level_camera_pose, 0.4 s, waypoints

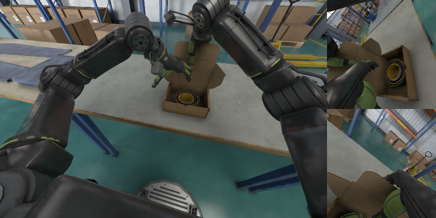R 124 217 483, 2 99 12, 22 -12 97, 96, tips 14 -12 123, 21 101 126, 4 106 125, -13 107 122, -28 103 103. L 34 268 382, -5 97 24, -96 2 -29, 96, tips 14 28 114, 21 -122 114, 4 -122 115, -12 -122 112, -29 -119 91. Base. Head 14 48. Camera 414, 0 74 67, 100 0 0
R531554371502599512522488597096t500500500i500500500m500500500r500500500l500500500 L509567346495597524404502471096t500500500i500500500m500500500r500500500l500500500 B500500500 E500500

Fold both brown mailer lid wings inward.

R528559365504598518522482596096t501499500i500504498r500499500l500502499 L495563348510598518413518454096t501501499m500501500r500499500l501500500
